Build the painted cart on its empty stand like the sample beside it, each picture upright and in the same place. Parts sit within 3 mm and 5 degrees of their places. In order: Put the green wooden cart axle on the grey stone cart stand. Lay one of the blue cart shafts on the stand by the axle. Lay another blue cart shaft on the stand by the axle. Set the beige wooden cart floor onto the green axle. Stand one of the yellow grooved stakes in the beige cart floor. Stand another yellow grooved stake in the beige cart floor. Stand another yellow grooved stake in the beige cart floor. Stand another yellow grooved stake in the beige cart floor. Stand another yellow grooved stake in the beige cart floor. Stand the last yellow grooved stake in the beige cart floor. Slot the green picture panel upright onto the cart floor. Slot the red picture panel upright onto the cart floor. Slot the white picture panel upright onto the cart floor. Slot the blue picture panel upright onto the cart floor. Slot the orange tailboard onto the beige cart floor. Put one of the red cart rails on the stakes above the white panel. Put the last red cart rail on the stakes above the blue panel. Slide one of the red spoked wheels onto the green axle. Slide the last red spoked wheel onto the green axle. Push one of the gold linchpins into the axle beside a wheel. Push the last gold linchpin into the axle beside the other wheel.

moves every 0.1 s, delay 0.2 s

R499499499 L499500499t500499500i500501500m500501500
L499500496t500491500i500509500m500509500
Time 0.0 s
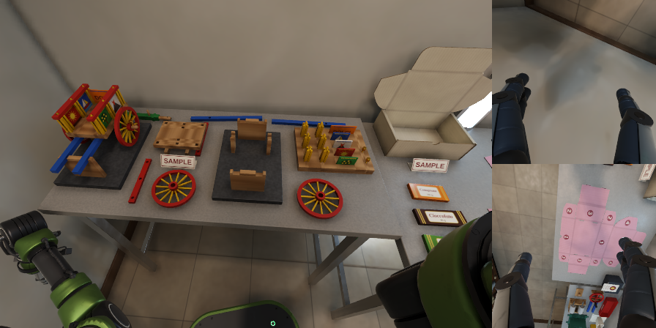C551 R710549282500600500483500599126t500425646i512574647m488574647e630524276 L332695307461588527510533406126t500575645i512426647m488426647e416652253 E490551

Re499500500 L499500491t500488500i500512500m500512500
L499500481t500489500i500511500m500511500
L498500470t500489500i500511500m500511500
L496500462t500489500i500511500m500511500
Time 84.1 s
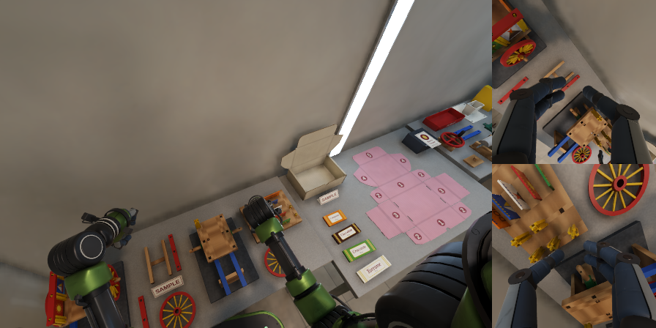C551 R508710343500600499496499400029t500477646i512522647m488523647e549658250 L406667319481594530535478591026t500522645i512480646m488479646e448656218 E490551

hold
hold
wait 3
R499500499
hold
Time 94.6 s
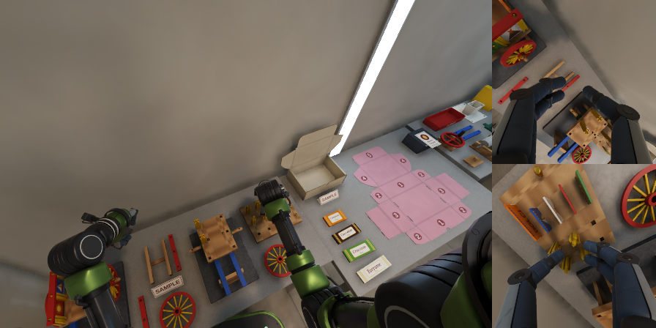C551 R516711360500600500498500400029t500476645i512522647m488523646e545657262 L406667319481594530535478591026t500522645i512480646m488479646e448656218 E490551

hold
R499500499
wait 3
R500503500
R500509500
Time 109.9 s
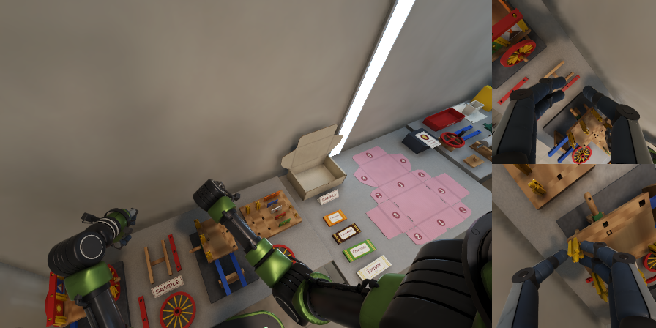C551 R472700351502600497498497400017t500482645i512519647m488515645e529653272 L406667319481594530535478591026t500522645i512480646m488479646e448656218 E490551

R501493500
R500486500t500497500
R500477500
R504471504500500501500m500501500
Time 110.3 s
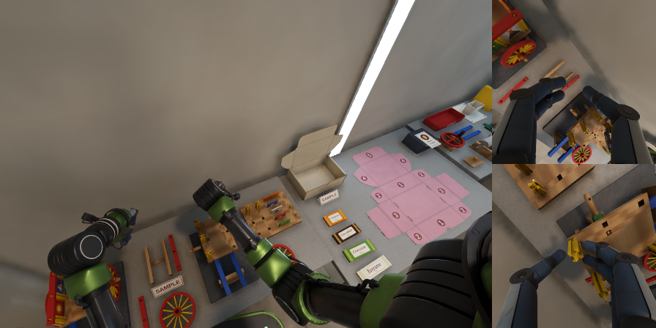C551 R472700351502600497498497400026t500478646i512522647m488521646e529653272 L406667319481594530535478591026t500522645i512480646m488479646e448656218 E490551

R512469510501501502500
R524478518502501502500
R537493526503501502500
R547512530
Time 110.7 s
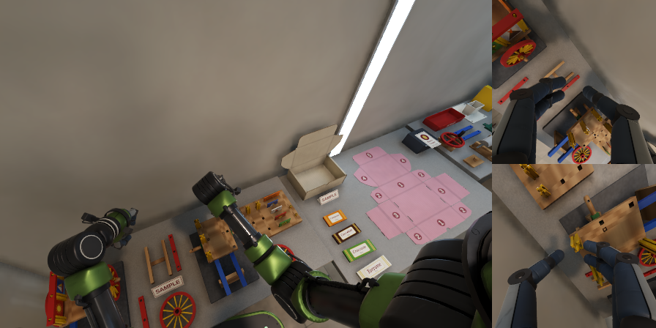C551 R473691353501600497497497400029t500477645i512522647m488522646e529652274 L406667319481594530535478591026t500522645i512480646m488479646e448656218 E490551

R553527531502500500500
R554536528
R552539524
R548537519501500499500
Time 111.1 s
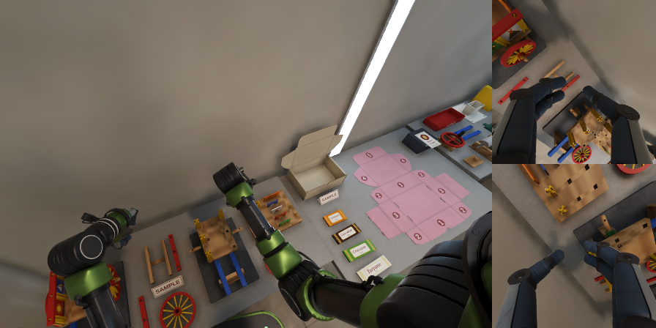C551 R487693363499600499497499400029t500476645i512522647m488522646e534653274 L406667319481594530535478591026t500522645i512480646m488479646e448656218 E490551

R541532514
R533524510
R522516507
R513509504
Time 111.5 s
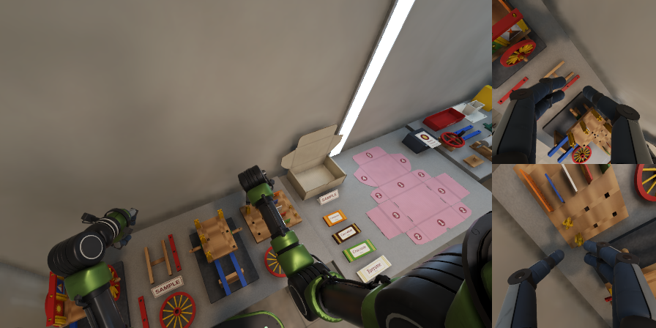C551 R504706370500600500497500400029t500476645i512522647m488522646e539654274 L406667319481594530535478591026t500522645i512480646m488479646e448656218 E490551

R506504501
hold
hold
hold
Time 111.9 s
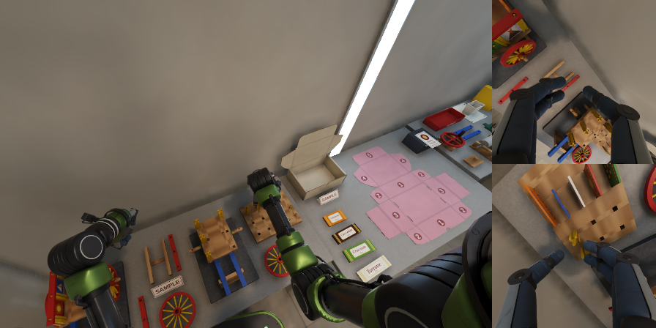C551 R510711373500600500497500400029t500476645i512522647m488522646e540654274 L406667319481594530535478591026t500522645i512480646m488479646e448656218 E490551

hold
R500504499
R500509500
R500518500
R500525500
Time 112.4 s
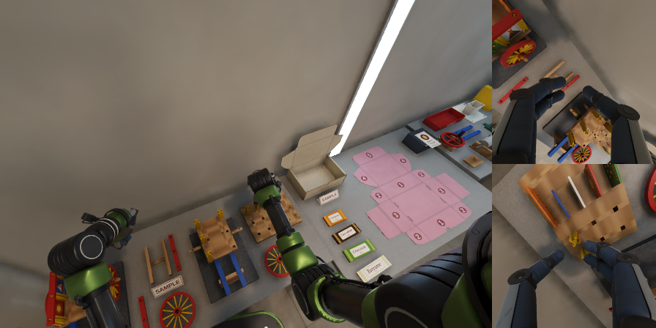C551 R510712373500600500497500400029t500476645i512522647m488522646e540654274 L406667319481594530535478591026t500522645i512480646m488479646e448656218 E490551

R500528500
R500526500
R500519499
R500511499t500504500i500495499m500496500
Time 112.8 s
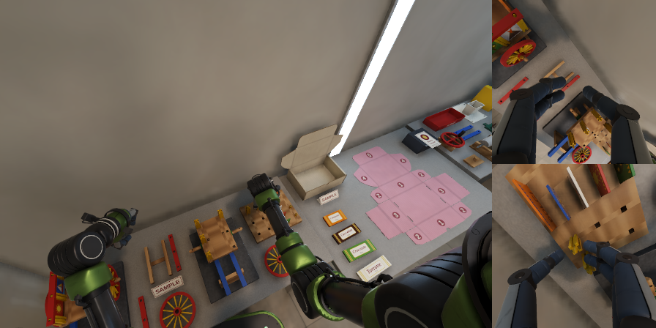C551 R510720373500600500497500400029t500476645i512522647m488522646e540654275 L406667319481594530535478591026t500522645i512480646m488479646e448656218 E490551

Rt500512500i500488499m500488500
Rt500502500i500498500m500499500
Rt500504498i500496499m500497499
Rt500505500i500495500m500495500
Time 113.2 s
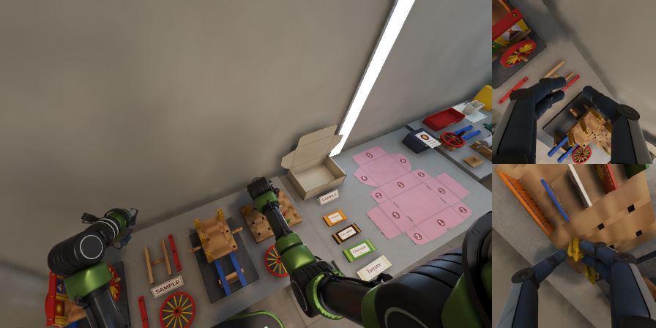C551 R510724373500600500497500400016t500483646i512516646m488516647e540654275 L406667319481594530535478591026t500522645i512480646m488479646e448656218 E490551

Rt500505499i500497499m500496499
Rt500506499i500496499m500495499
Rt500507497i500494497m500496498
hold
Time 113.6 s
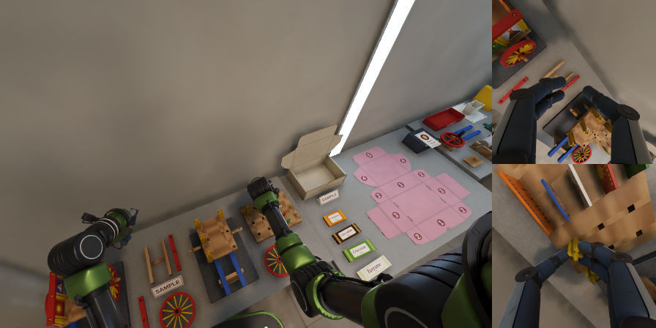C551 R510724373500600500497500400011t500486645i512515647m488513646e540654275 L406667319481594530535478591026t500522645i512480646m488479646e448656218 E490551

R500495499t500507497i500491497m500496499
R500488499t500506498
R500476499m500498500
R499465497
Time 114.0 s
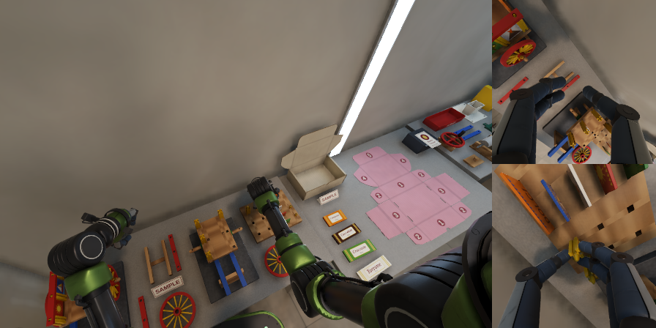C551 R510724373500600500497500400008t500487644i512515646m488510645e540654275 L406667319481594530535478591026t500522645i512480646m488479646e448656218 E490551

R492457490
R484453480
R473456466
R463460455
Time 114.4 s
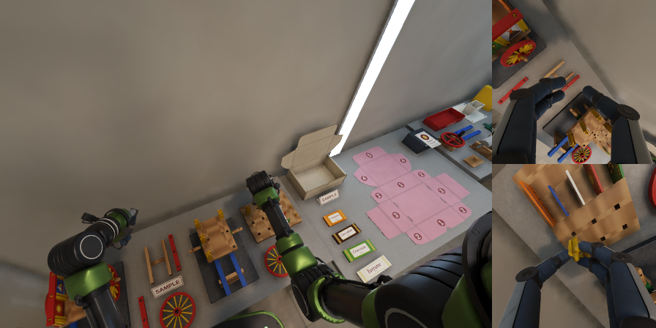C551 R508711371500600501497501400008t500487644i512515646m488510645e540654273 L406667319481594530535478591026t500522645i512480646m488479646e448656218 E490551

R456467446
R454473444
R456478445499501500500
R460482451
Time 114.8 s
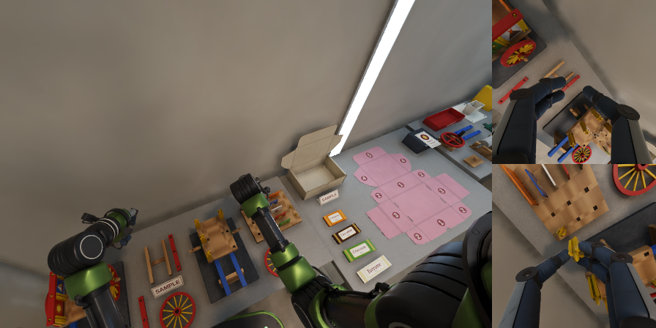C551 R495698356500600501497501400008t500487644i512515646m488510645e540656266 L406667319481594530535478591026t500522645i512480646m488479646e448656218 E490551

R467488460
R475494469
R485501481
R492506489
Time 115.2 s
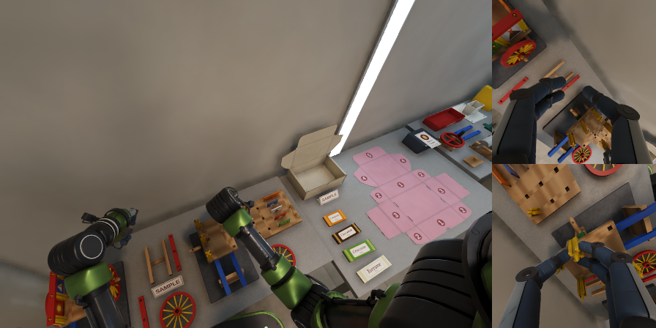C551 R482692340500600501496501400008t500487644i512515646m488510645e539657261 L406667319481594530535478591026t500522645i512480646m488479646e448656218 E490551

R498508495
R500507498
R500505499
R500503500
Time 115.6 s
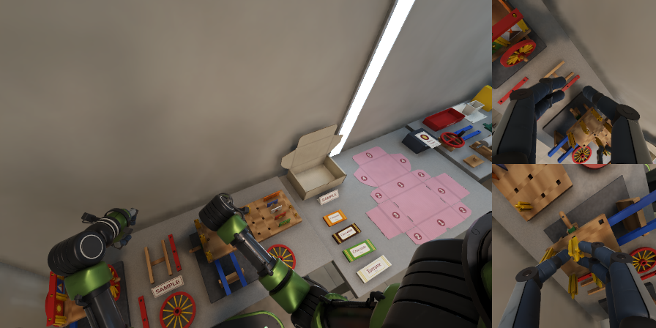C551 R479694336500600500496500400008t500487644i512515646m488510645e539657260 L406667319481594530535478591026t500522645i512480646m488479646e448656218 E490551

hold
R501500499
R501500499
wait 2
R501501500498500500500
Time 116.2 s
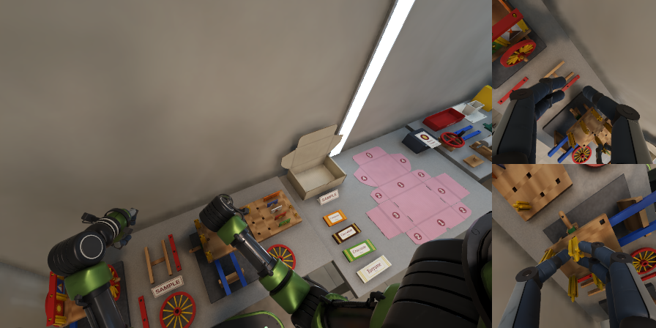C551 R478695336500600500496500400008t500487644i512515646m488510645e539657260 L406667319481594530535478591026t500522645i512480646m488479646e448656218 E490551

R500503501496499500500
R500505501496499500500
R500507501
R501509500
R501510499
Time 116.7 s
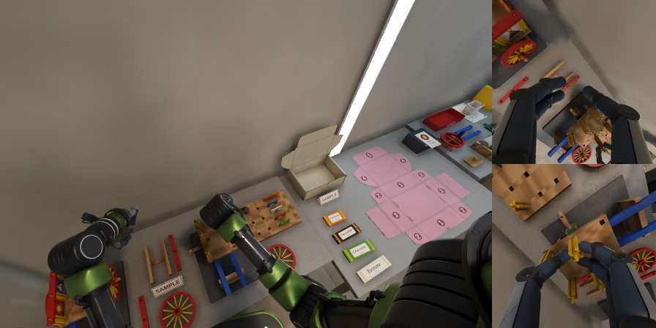C551 R478696336500600497497497400008t500487644i512515646m488510645e538656261 L406667319481594530535478591026t500522645i512480646m488479646e448656218 E490551

R501508499
R500506499
hold
hold
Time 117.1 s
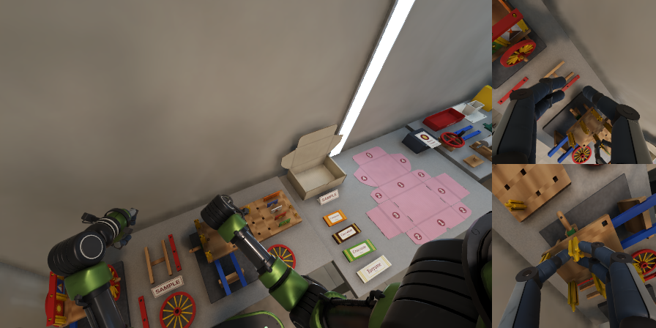C551 R478700336500600496497496400008t500487644i512515646m488510645e539656261 L406667319481594530535478591026t500522645i512480646m488479646e448656218 E490551

hold
Rt500503499i500495499m500499500
Rt500500499i500499500m500501500
Rt500498500i500501500m500502500
Rt500497500i500503500m500503500
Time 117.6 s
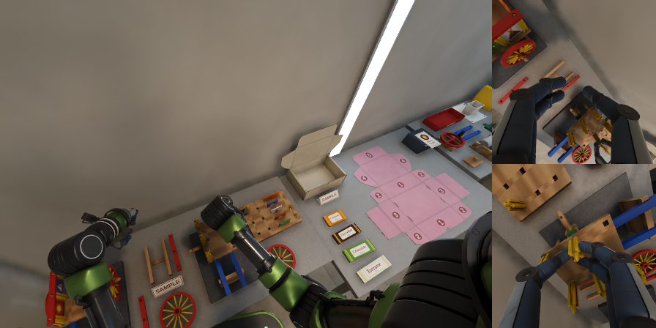C551 R478700337500600496497496400008t500487644i512515647m488510645e539656261 L406667319481594530535478591026t500522645i512480646m488479646e448656218 E490551

R501500499t500496500i500504499m500504500
Rt500495501i500505500m500506501
Rt500496501i500502500m500506501
Rt500497501m500505501
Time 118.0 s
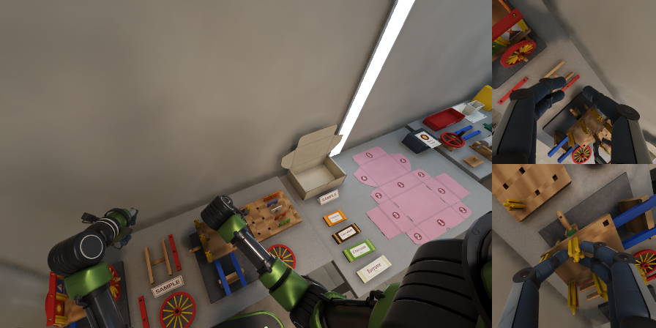C551 R478701336500600496497496400015t500483644i512518646m488513645e539656261 L406667319481594530535478591026t500522645i512480646m488479646e448656218 E490551

R501497499t500495500i500502500m500506500
R501492500t500496500m500505500
R501484500
R501473502
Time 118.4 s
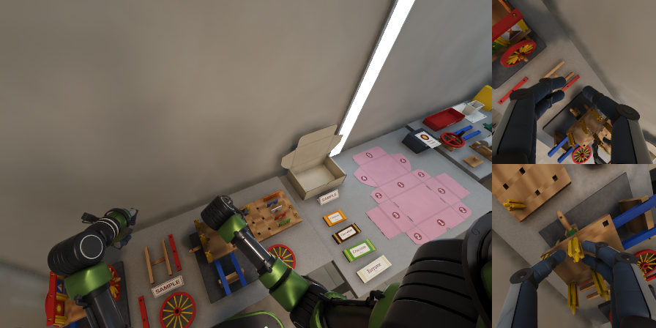C551 R478700336500600496497496400025t500478645i512521647m488520646e539656261 L406667319481594530535478591026t500522645i512480646m488479646e448656218 E490551

R504467509501501501500i500501500
R511467520502502501500
R520479534504503501500
R529495547505503500500
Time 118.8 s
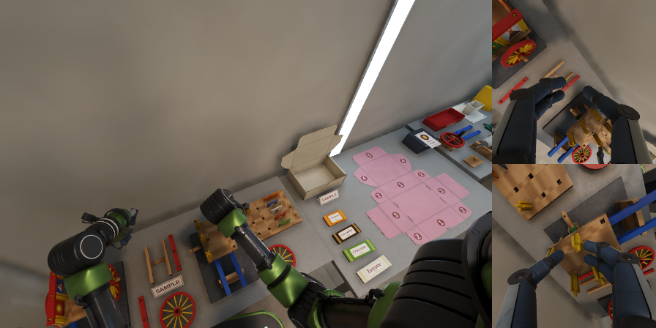C551 R479691338500600497496497400028t500477645i512522647m488522646e538656263 L406667319481594530535478591026t500522645i512480646m488479646e448656218 E490551

R534518551505502499500
R535537549503499498500
R531548541501497498500
R527550532500496500500
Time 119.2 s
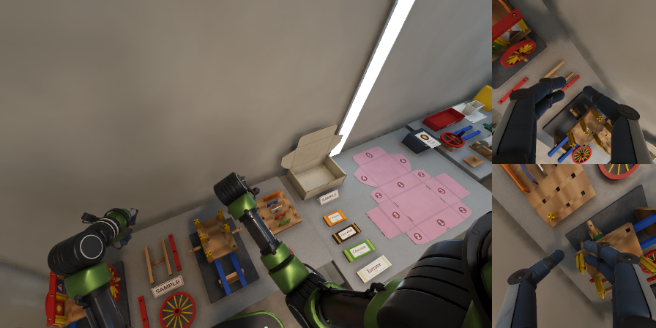C551 R489691355500600502493502400029t500477645i512523647m488522646e537655267 L406667319481594530535478591026t500522645i512480646m488479646e448656218 E490551

R521543522499497501500
R515530514
R508517507
hold
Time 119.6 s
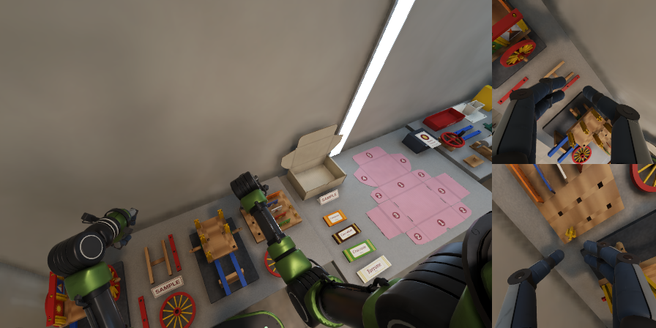C551 R498708366500600500497500400029t500477645i512523647m488522646e538655271 L406667319481594530535478591026t500522645i512480646m488479646e448656218 E490551

hold
R501500499
hold
hold
R500504499
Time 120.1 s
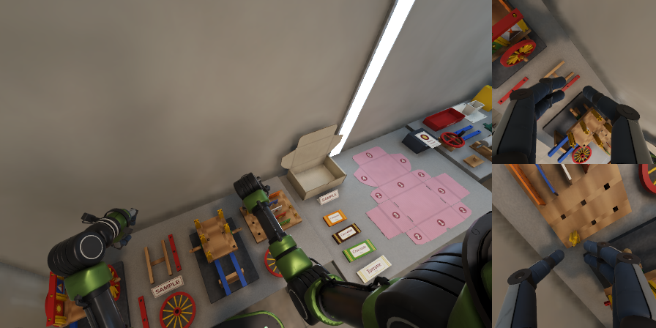C551 R499711367500600501498501400029t500477645i512523647m488522646e538655272 L406667319481594530535478591026t500522645i512480646m488479646e448656218 E490551

R500510500
R500519500
R500525500
R500528500
R500526500
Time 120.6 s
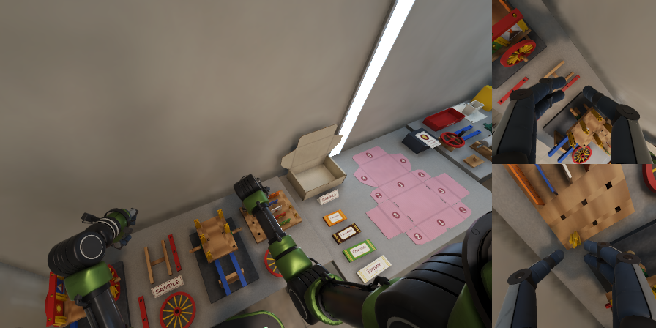C551 R499714367500600500498500400029t500477645i512523647m488522646e538654273 L406667319481594530535478591026t500522645i512480646m488479646e448656218 E490551

R500519499
R501511499t500504500i500496500m500497500
Rt500512500i500488500m500489500
hold
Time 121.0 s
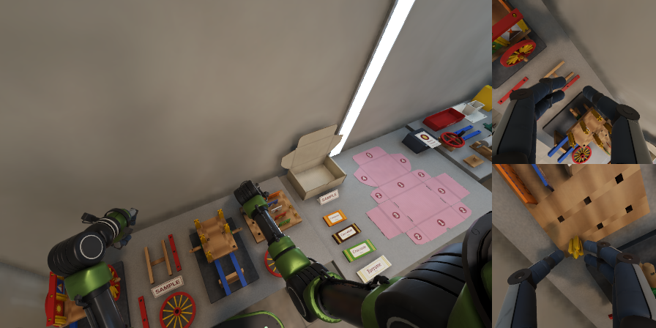C551 R499723368500600500497500400029t500477645i512523647m488522646e537654274 L406667319481594530535478591026t500522645i512480646m488479646e448656218 E490551

Rt500502499i500498499m500498500
Rt500504498i500496498m500497499
Rt500507497i500493497m500496498
R500499499t500508497m500495498
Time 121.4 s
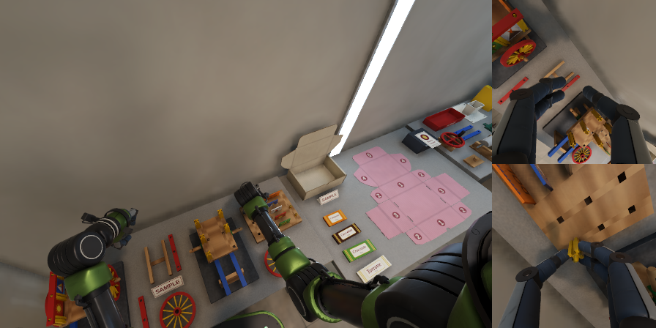C551 R499725368500600501498501400012t500485646i512515647m488514646e537654274 L406667319481594530535478591026t500522645i512480646m488479646e448656218 E490551

R500494499i500493498
R500487499i500492498
R500476499t500505498
R500466496t500503500i500493498m500500501
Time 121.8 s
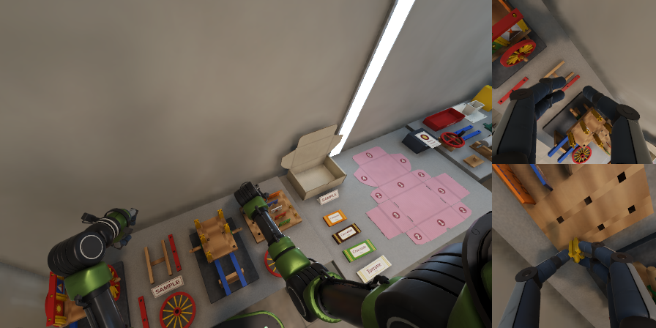C551 R499724367500600500497500400009t500487644i512515646m488511645e537654273 L406667319481594530535478591026t500522645i512480646m488479646e448656218 E490551

R497459486
R493456472t500503499
R488456456t500504498m500499499
R485457444t500505498i500492497
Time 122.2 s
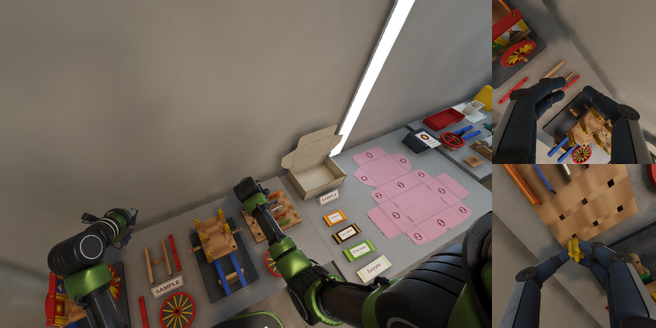C551 R499714366500600501497501400009t500487645i512515647m488512646e538655271 L406667319481594530535478591026t500522645i512480646m488479646e448656218 E490551

R483460436t500506498m500498499
R483463434499501500500
R483472435t500506498i500491497
R485482439
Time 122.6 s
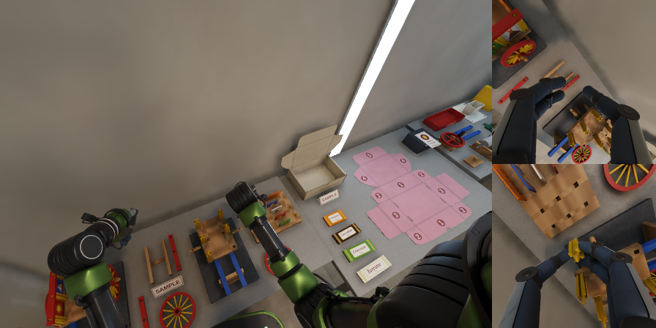C551 R494699349500600501498501400009t500487645i512515647m488511645e542657261 L406667319481594530535478591026t500522645i512480646m488479646e448656218 E490551

R487493449
R490500460
R493506474
R497510486t500505498m500499500
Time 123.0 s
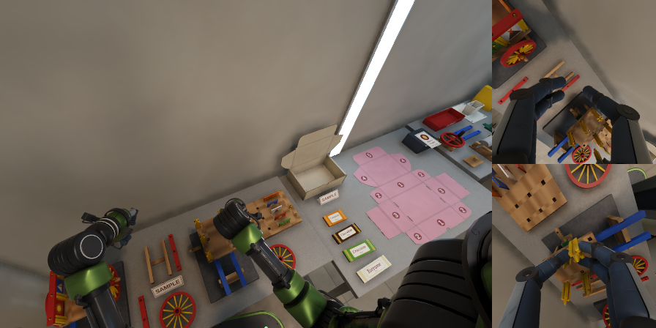C551 R488691328500600501497501400008t500487645i512515647m488511645e548658252 L406667319481594530535478591026t500522645i512480646m488479646e448656219 E490551

R499510494t500503499i500493497m500500501
R500508498
R500506499
R501504499t500504499i500493498m500499499
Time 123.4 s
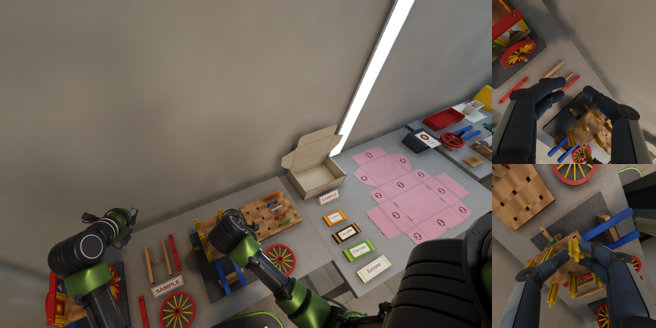C551 R486694321500600500497500400009t500487645i512515647m488511646e550658250 L406667319481594530535478591026t500522645i512480646m488479646e448656219 E490551

hold
hold
hold
R500501500499500499500
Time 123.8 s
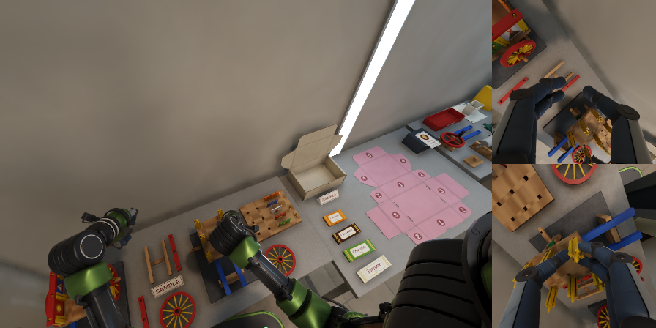C551 R486695321500600500497500400009t500487645i512514647m488511645e551658250 L406667319481594530535478591026t500522645i512480646m488479646e448656218 E490551

R499502500498499498500
R498505501497498498500
R499507500
R500509500
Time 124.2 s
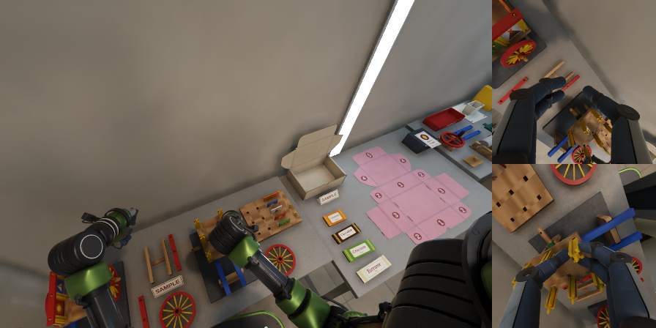C551 R486696321501600499497499400009t500487645i512514647m488511645e550658250 L406667319481594530535478591026t500522645i512480646m488479646e448656219 E490551

R501509499
R501508499
R501506499
hold
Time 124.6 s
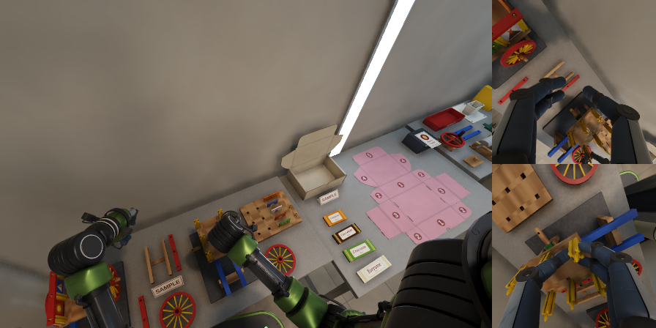C551 R485699321502600497499497400009t500487645i512514647m488511645e549658251 L406667319481594530535478591026t500522645i512480646m488479646e448656218 E490551

hold
hold
Rt500503499i500494498m500501500
Rt500501499i500498499m500501500
Rt500499500i500501500
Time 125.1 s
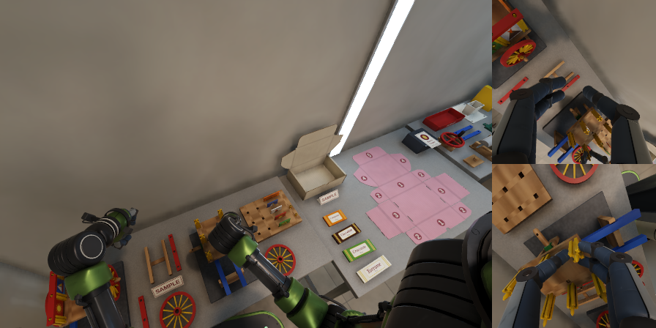C551 R485701321502600497498497400009t500487645i512514647m488511645e550658251 L406667319481594530535478591026t500522645i512480646m488479646e448656218 E490551

Rt500498500i500502500m500502500
Rt500497500i500503500m500503500
Rt500495500i500504500m500505500
Rt500495500m500505501
Rm500505501
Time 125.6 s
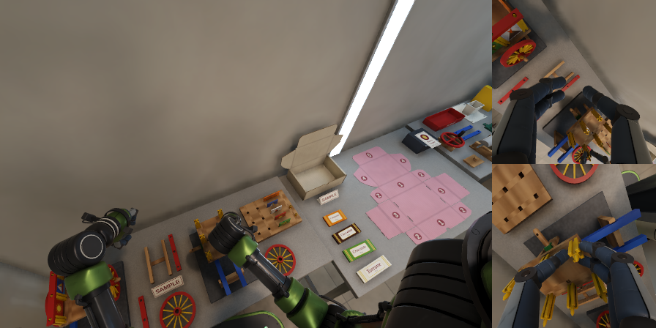C551 R485701321502600497498497400013t500484645i512517647m488513645e550658251 L406667319481594530535478591026t500522645i512480646m488479646e448656218 E490551

Rt500496500i500503499m500506501
R500495499t500496501i500503500
R500489499
R500478500i500501500m500502500
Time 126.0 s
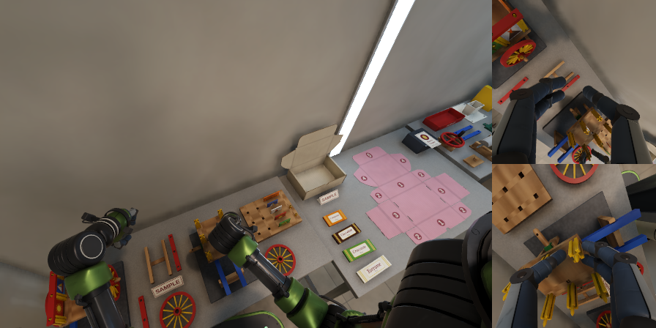C551 R485701321502600497498497400023t500479645i512520647m488519646e550658251 L406667319481594530535478591026t500522645i512480646m488479646e448656218 E490551

R501470500500502501500t500505500i500495500m500496500
R503470502500508506500t500506500
R506475504501516512500t500506500i500495500
R510485507501526518500t500504500i500495500m500496500
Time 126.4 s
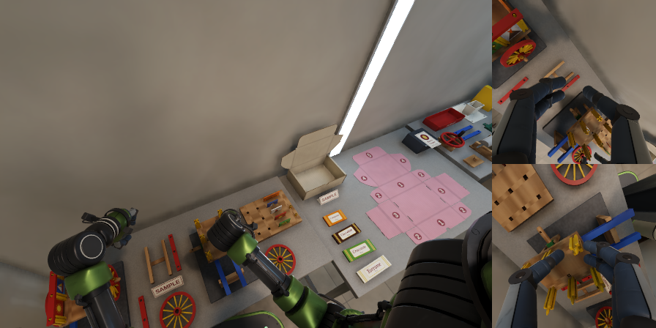C551 R485694322501600497498497400027t500477646i512521647m488521646e549658252 L406667319481594530535478591026t500522645i512480646m488479646e448656218 E490551

R513492508501533523500t500504498i500497499m500498499
R514497509501537526500t500501500i500498500m500498501
R515499509500538527500m500498500
R515502510500539526500
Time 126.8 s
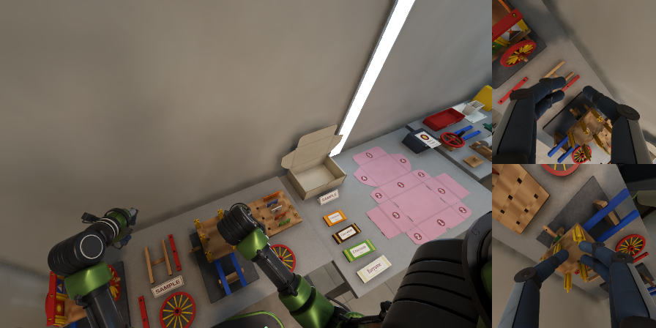C551 R487688324482598500472495404015t500484646i512515647m488516646e551657249 L406667319481594530535478591026t500522645i512480646m488479646e448656218 E490551

R515505510499539526500m500499500
R515507510499540525500
R515509509498540525500
R515510509498540525500
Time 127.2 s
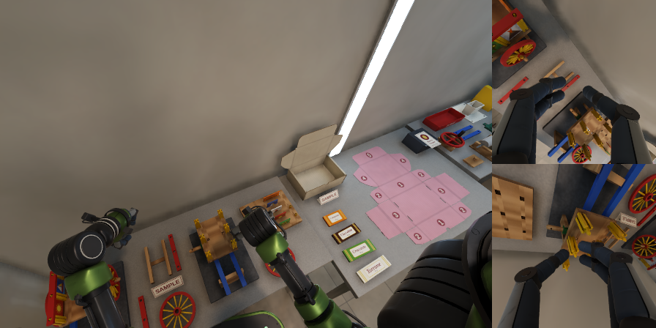C551 R492688328455588516435480427014t500484646i512515647m488515646e557657241 L406667319481594530535478591026t500522645i512480646m488479646e448656219 E490551

R516511509498540525500
R516511509498540525500
R516511509498541525500
R515511509498541525500
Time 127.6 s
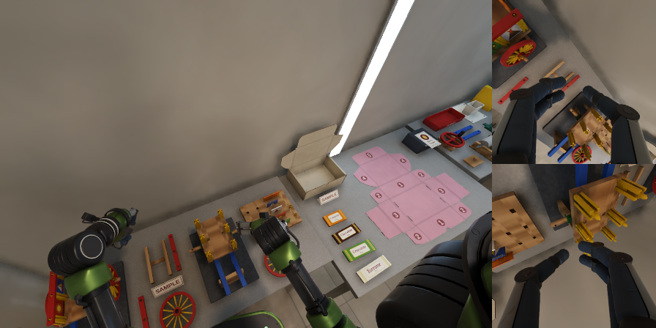C551 R497691332443572540418455465014t500484646i512515647m488515647e561655233 L406667319481594530535478591026t500522645i512480646m488479646e448656219 E490551

R516511509498541524500
R516511509498540524500
R516511509499540524500
R516511509499540525500
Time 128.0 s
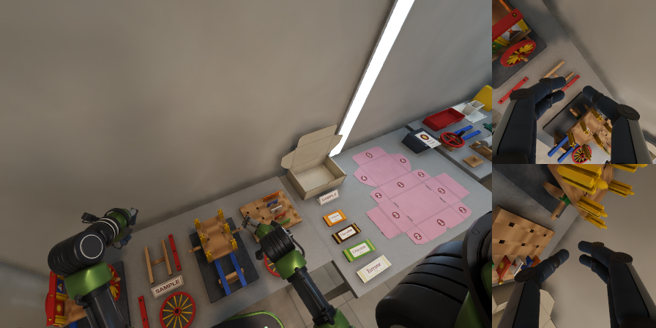C551 R502695337450556566429430506014t500484646i512515647m488515647e564653228 L406667319481594530535478591026t500522645i512480646m488479646e448656219 E490551

R516511509498541525500
R516511508498541525500
R516510508498541524500
R516510508498540524500
